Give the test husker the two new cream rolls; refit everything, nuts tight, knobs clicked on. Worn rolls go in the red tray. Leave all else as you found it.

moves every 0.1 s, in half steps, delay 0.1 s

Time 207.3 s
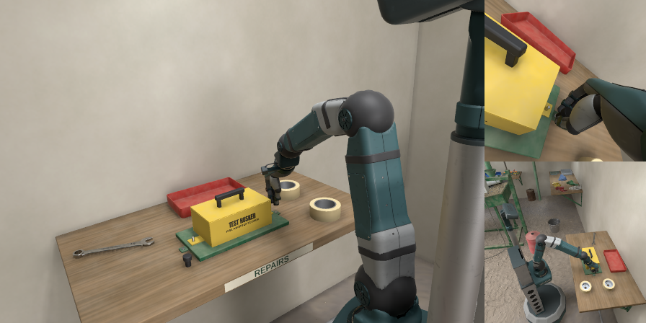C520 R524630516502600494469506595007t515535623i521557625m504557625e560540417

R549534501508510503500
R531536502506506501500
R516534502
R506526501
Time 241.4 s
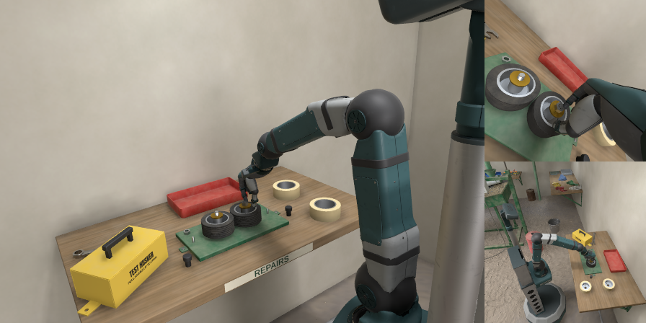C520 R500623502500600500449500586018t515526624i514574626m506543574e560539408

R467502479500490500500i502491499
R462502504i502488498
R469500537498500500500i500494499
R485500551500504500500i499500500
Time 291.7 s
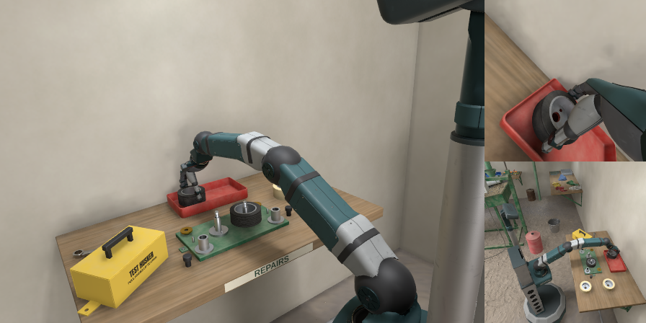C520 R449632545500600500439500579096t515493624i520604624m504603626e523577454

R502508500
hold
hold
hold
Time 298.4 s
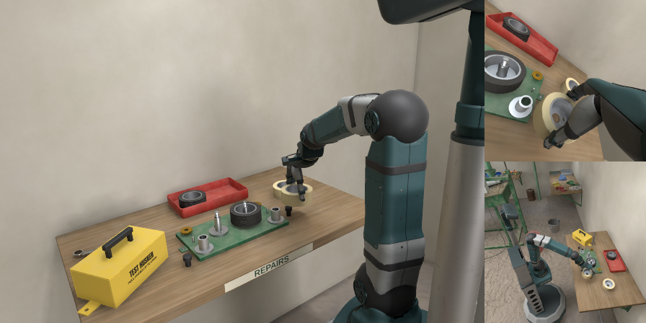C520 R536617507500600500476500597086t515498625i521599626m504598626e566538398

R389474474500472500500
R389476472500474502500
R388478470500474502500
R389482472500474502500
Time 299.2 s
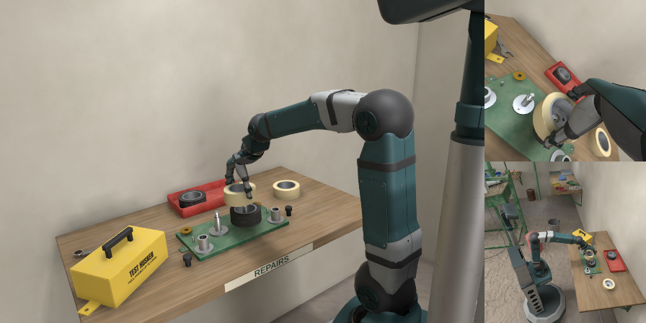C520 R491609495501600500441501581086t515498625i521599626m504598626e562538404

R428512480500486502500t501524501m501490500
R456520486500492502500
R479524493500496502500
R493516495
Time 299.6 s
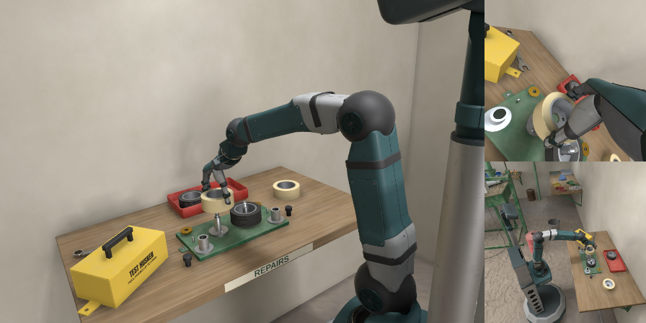C520 R477611491501600500433501574085t516498625i521599626m504598626e557539408

hold
hold
hold
R500500498502496498500
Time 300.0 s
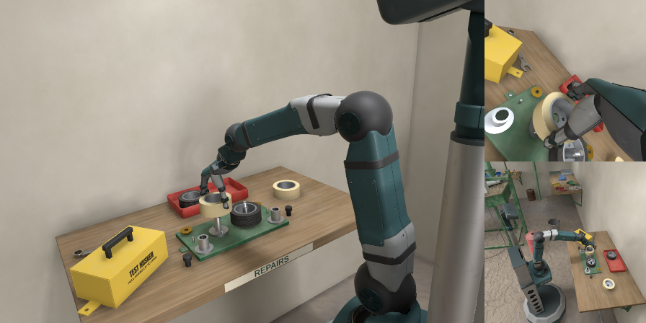C520 R476614490500600500432500574085t516498625i521599626m504598626e556539409

R500504498502494498500
R500510498
R500516500
R500518500
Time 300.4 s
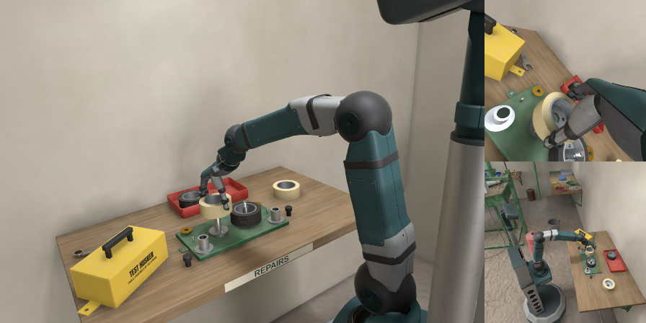C520 R476615490501600501431500572085t516498625i521599626m504598626e556539409

R500518500
R500518500
R500516500
hold
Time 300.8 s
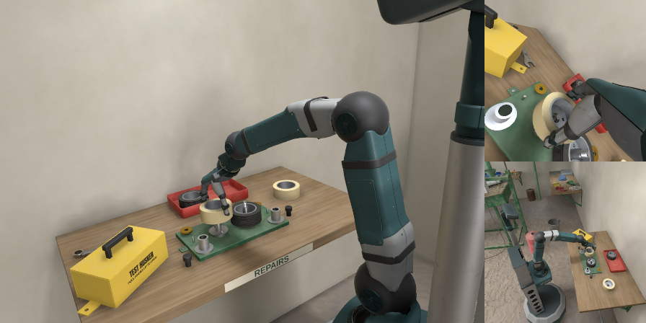C520 R476620490501600501431500572085t516498625i521599626m504598626e555539410

hold
hold
hold
R502508500
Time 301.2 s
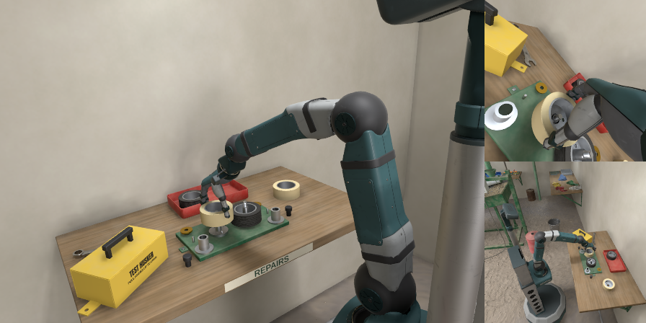C520 R476621490501600501431500572088t515496625i522600626m504599626e555540410

R502518500
R502524498
R502524498t501525502i498484503
R502524500
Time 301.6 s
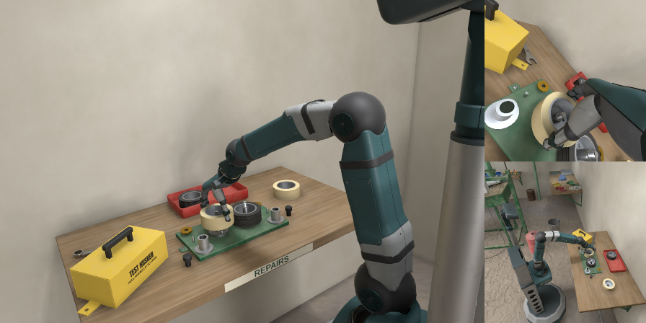C520 R476624490501600501431500572090t516496625i522601626m504599625e554540411

R502522500
R502516500
R500508500
R500504500
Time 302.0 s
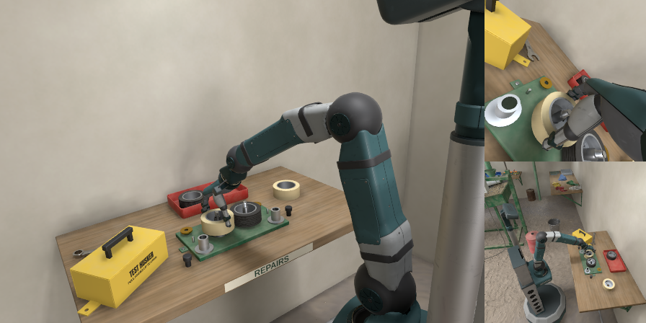C520 R476629490501600501431500572091t516495625i521603625m504600626e553540412

hold
hold
R500502500t500513502i499491502m500494500
Rt500501500i500499500m500499500
Rt500499500i500502499m500502500
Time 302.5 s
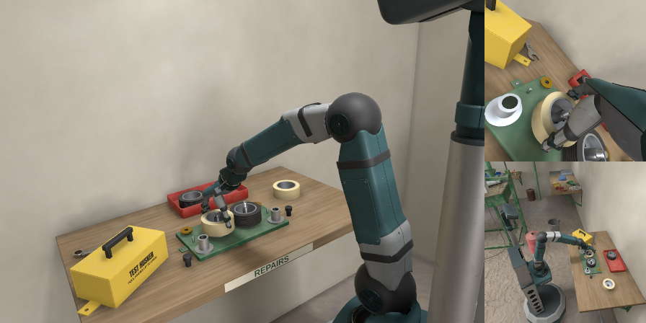C520 R476629490501600501431500572094t516493624i521603625m504600625e552540412

Rt500498500i500504499m500504500
Rt500494498i500509496m500510498
R502498502498500498500t499491496i500509495m501509497
R507496507489504492500t499492496i500503498
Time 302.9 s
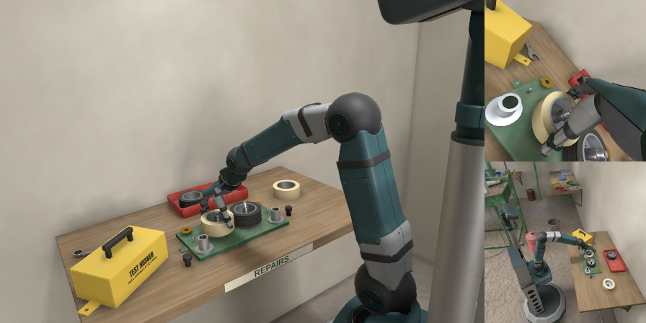C520 R476629490501600501431500572096t516486622i521610622m503608624e552540412

R514494514477508483500t499497498
R517494520472510478500
R517494522472508478500t500502500
R519494521472506478500t500501500
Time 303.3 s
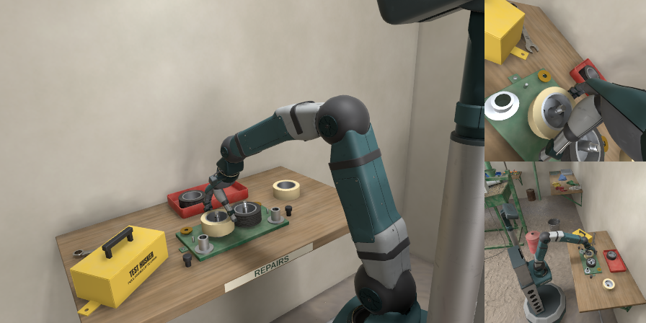C520 R479628493513598484436521574096t515482620i521611621m504612623e549542417

R519496517475506479500
R516498502484502486500
R510500484
R495500482500496500500
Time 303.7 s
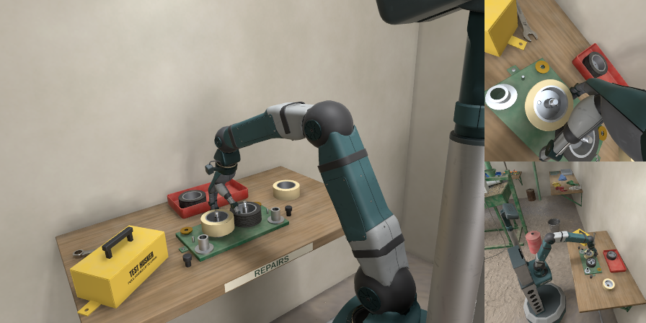C520 R483627494525592470442539571096t515483620i521611621m504612622e544546425

R484502488500496500500
R478504489500494500500i502496502
R478506487500494500500
R479506483500494500500i502495502
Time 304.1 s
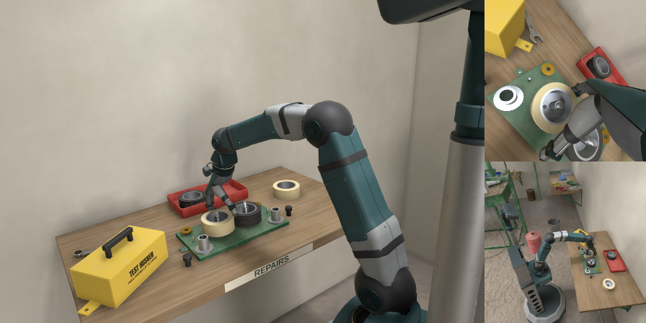C520 R480627491525592471440539570096t515483620i520614620m504612622e543545424

R479506479500494500500i503495502
R479506479500494500500i503494502
R478508477498492498500i503494503m500498501
R480508477498492498500m500497501
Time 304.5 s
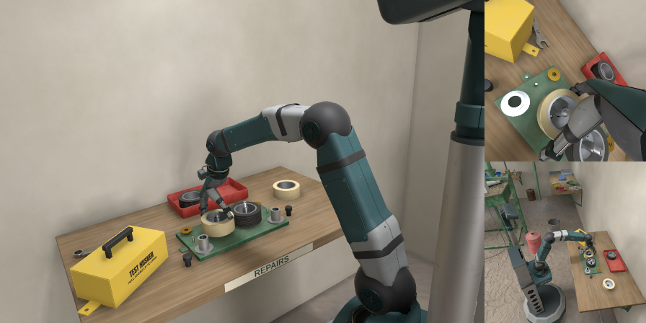C520 R476628488526592472437538568096t515483620i522612621m504614622e542546424

R484508476
R488508475500494500500m501496501
R488506475500494498500m501494502
R481502483498496498500i499499500
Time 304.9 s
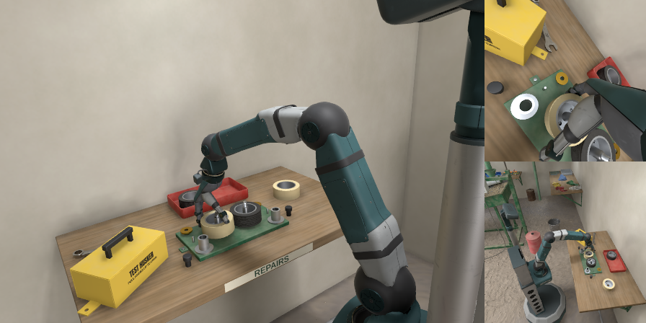C520 R473629484527592473434538565096t515483620i523609623m503616621e541546423

R476498491500496500500i499501499m501492502
R484498498i499503498m501494501
Ri499503499m500500499
Rm500503499
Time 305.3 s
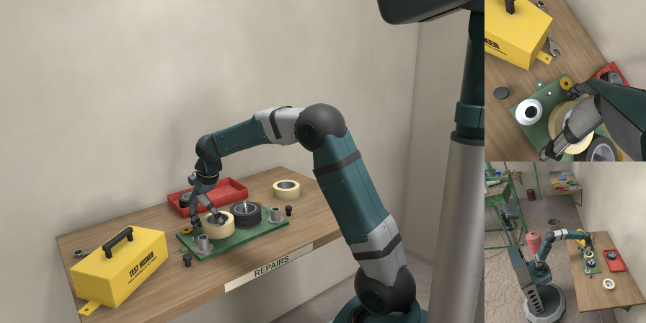C520 R470629483528592474433539563096t515483620i522609622m505608623e539546423

hold
R500496500
R500478500
R502458502
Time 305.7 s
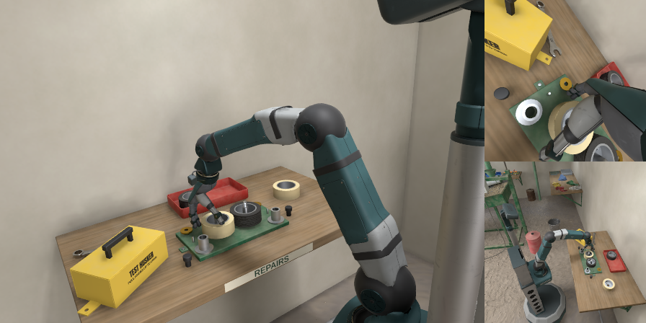C520 R470628483528592473433539563096t515483620i521611622m505611622e539546423

R509450507502502502500
R520452513505506505500
R540460526512510510500
R561472542516516516500
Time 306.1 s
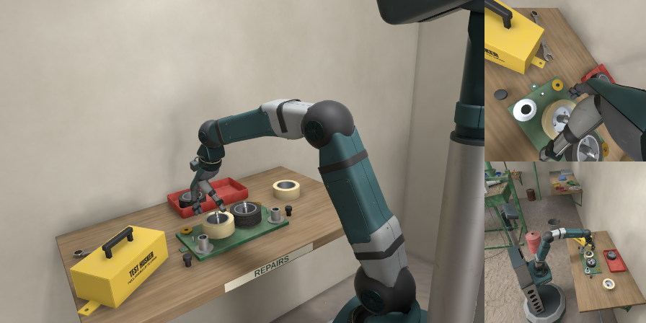C520 R473618485525594475434535566096t515483620i521611622m505611622e543544420

R572486550521520519500
R577502553523520519500
R579516553525520517500
R576526549524518515500
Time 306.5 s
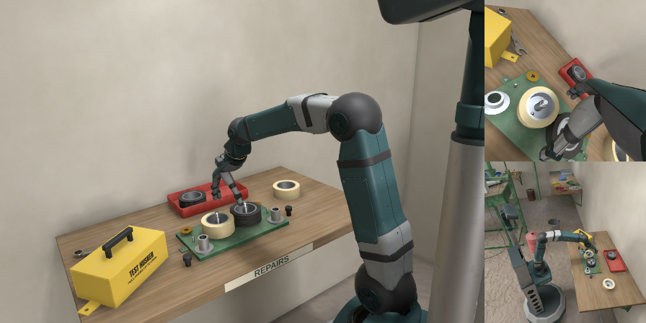C520 R487617496509599488441515579096t515483620i521611622m505611622e553540414

R558536538518514512500
R538544527513510506500
R520546515
R509544505
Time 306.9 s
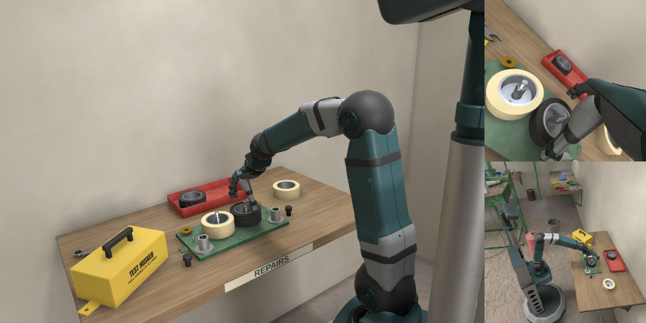C520 R497625504500600499448501585096t515483620i521611622m505611622e558539411

R504534501
R502524502
R500512500
hold
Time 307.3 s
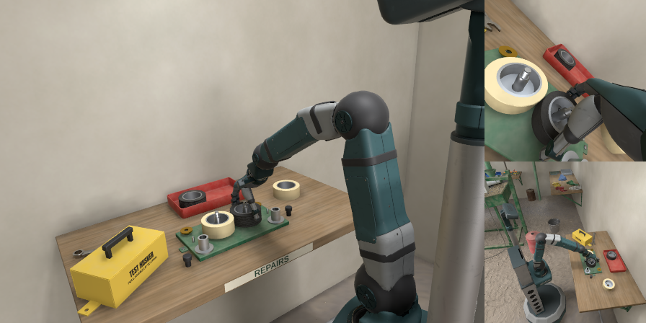C520 R497632504501600500448501585096t515483620i521611622m505611622e557540414

hold
hold
R500502500t500505503i500494503m499496503
hold
R500500500t500505502i500494502m500496502
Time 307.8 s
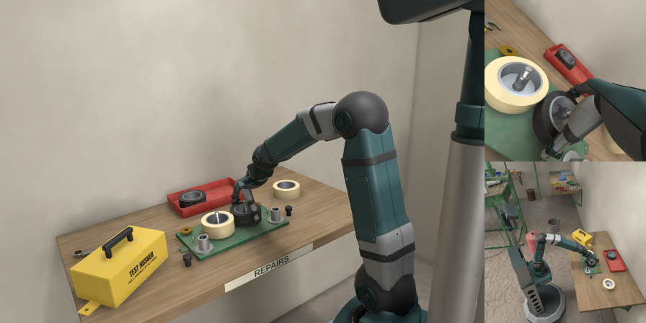C520 R497632504501600500448501585096t515485622i521609623m504609624e556540414

Rt500505502i500499501m500494501
hold
Rt500498500i500501500m500495500
Rm500496500
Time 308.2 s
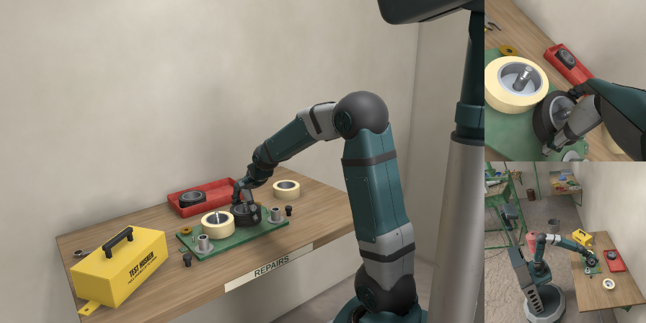C520 R497632504501600500448501585096t515488623i521608623m504603626e556540414

Rt500505501i500496501m500499500
Rt500518504i499489503m500497500
Rt500528505i499484504m500493501
Rt501530506i499485504m500491501
